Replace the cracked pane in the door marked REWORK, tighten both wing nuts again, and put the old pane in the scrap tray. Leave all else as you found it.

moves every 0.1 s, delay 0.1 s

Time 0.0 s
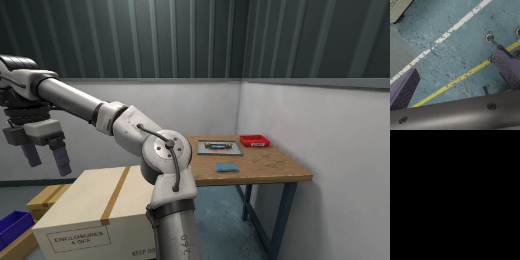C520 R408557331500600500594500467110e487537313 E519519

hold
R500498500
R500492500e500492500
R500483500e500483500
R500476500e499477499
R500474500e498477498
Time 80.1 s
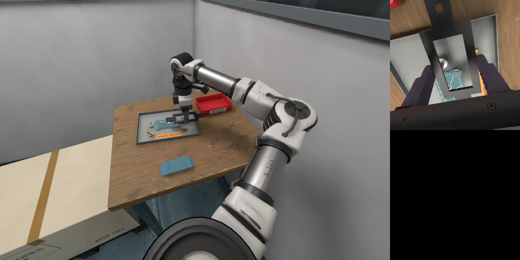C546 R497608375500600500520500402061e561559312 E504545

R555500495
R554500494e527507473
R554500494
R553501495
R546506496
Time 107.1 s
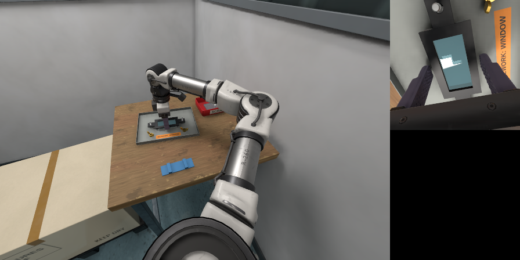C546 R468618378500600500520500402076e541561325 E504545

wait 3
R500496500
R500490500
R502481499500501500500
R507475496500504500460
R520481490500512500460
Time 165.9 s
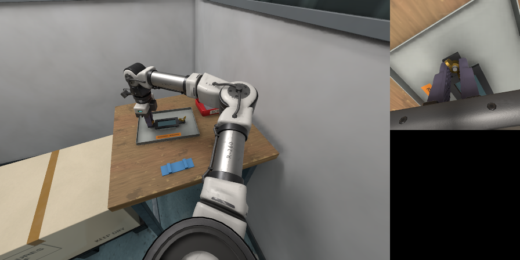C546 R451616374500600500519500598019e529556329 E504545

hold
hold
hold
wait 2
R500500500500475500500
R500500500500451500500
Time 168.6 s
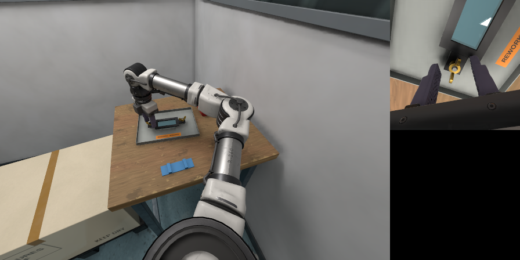C546 R451616374500600500586500448044e530568331 E504545

R500500500500440499500
R500501500500440500500
R500500500500440500500
R500500500500442500500
R500500500500455499500
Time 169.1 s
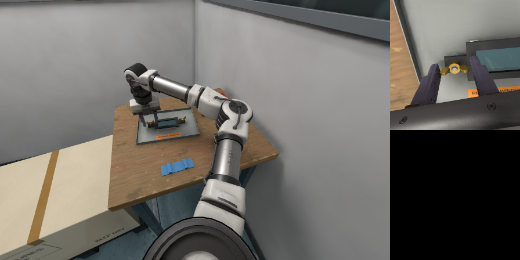C546 R451616374500600500585500552044e529570332 E504545

R500500500500471500460
R500500500500486500460
R500500500500495500460
hold
hold
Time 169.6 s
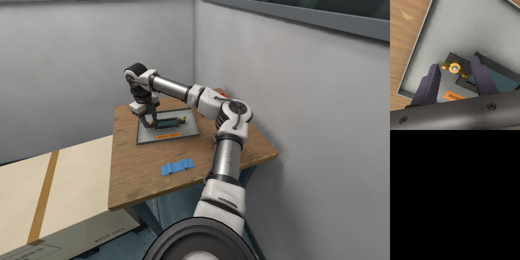C546 R451616374500600500560500580036e529571332 E504545

R500500500500500500471
hold
hold
R500500500500505500500
R500500500500525500500
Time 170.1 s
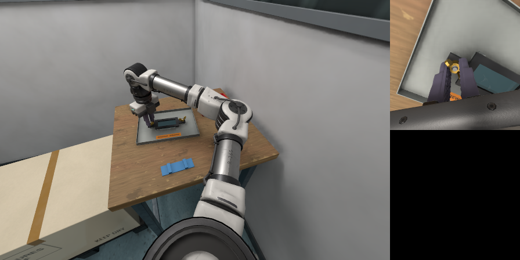C546 R451616374500600500561500580014e529571332 E504545

R500500500500548500500
R500500500500559500500
R500500500500562500500e500501500
R500500500500562500500
R500500500500562501500
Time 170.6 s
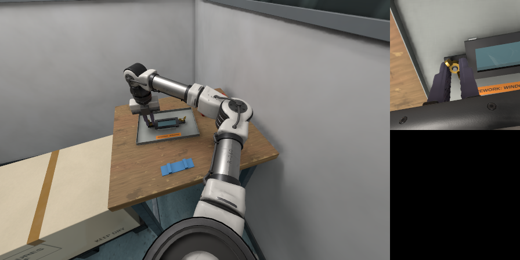C546 R451616374500600500600500502014e529570332 E504545

R500500500500562501500
R500500500500562501500
R501500500500562500500
R501500500500562500500
R501500500500562500500
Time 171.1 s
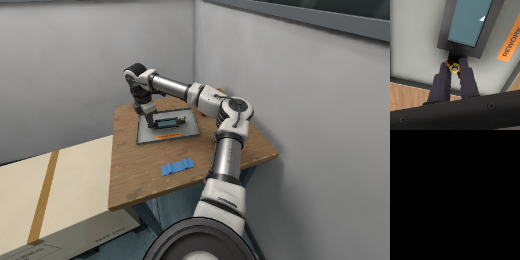C546 R451617374500600500545500411014e529567331 E504545

R500500500500562500500
R500500500500562501500
R501500500500562501500e502498499
R501500500500562500500
R501500500500562500500
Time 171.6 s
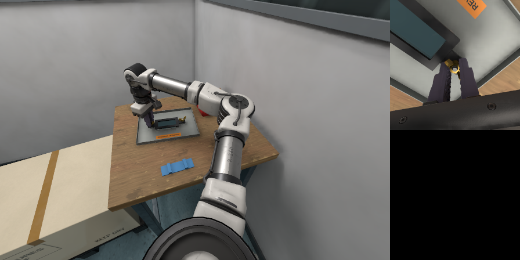C546 R451616374500600500439500421014e530565331 E504545

R500500500500562500500
R500500500500562500500
R500500500500562500500
R500500500500562501500e501496499
R500500500500562501500
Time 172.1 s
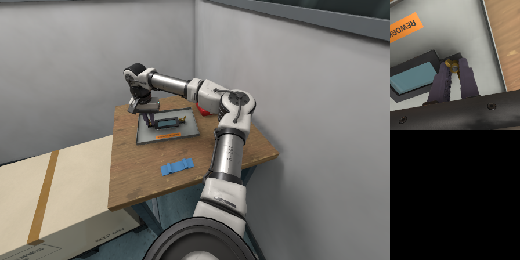C546 R451616374500600500402500521014e529561330 E504545

R500500500500562501500
R500500500500562500500
R500500500500563501500
R500500500500562501500
R500500500500558500530
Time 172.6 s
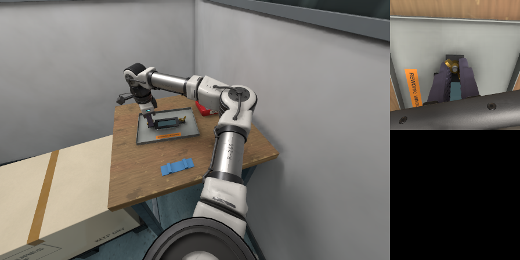C546 R451616374500600500477500597014e529557329 E504545

R500500500500537500500
R500500500500515500500
hold
hold
hold
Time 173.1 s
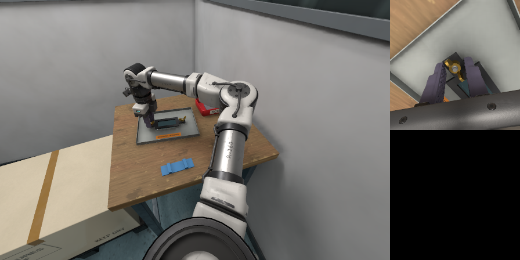C546 R451617374500600500521500598042e529555329 E504545

hold
hold
R500500500500475500500e502507501
R500500500500451500500
R500501500500441500500
R500500500500440500500
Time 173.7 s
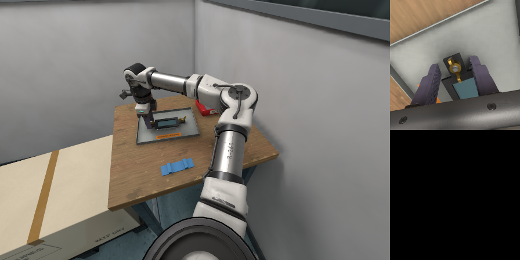C546 R451616374500600500477500597044e529558330 E504545

R500500500500440499500
R501500500501440499500
R500500500500440500500
R500500500500439500500
R500500500500439500500e500510502
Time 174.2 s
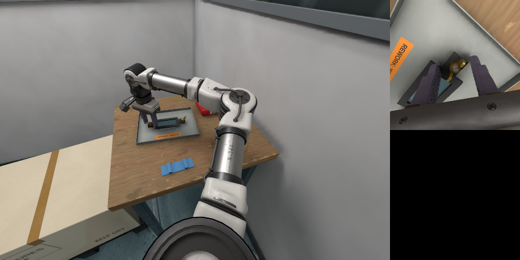C546 R451616374500600500403500524044e530562330 E504545

R500500500500440500500
R500500500500440500500
R500500500501440499500
R500500500501440499500
R500500500500440500500
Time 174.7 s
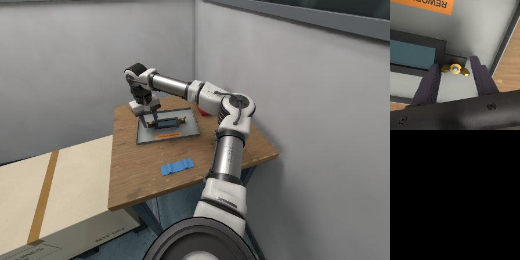C546 R451617374500600500434500425044e530565331 E504545

R500500500499440500500
R500500500500440500500
R500500500500439500500
R500500500500439499500
R500500500500440499500
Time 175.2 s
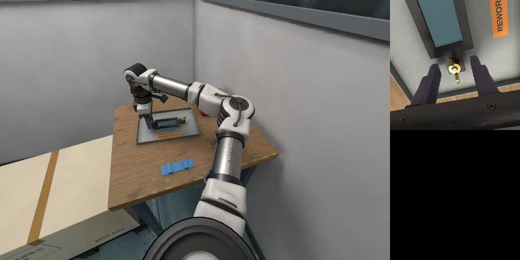C546 R451617374500600500537500407044e529567331 E504545

R500500500500440500500e499506501
R500500500500440500500
R500501500500440500500
R500500500500440500500
R500500500500440500500
